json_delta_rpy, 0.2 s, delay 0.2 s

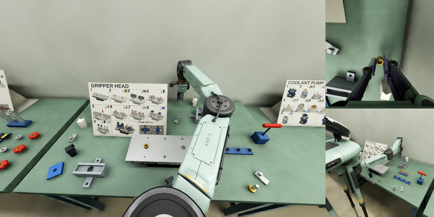R 886 -109 60, 0 0 -100, 100 0 0, 18. Base. Head 1 41. Camera 241 2 537, 76 2 -65, 2 -100 0

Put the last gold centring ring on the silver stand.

{"arm": {"position": {"x": -23.6, "y": 1.3, "z": 37.0}, "grip": 0.00}}
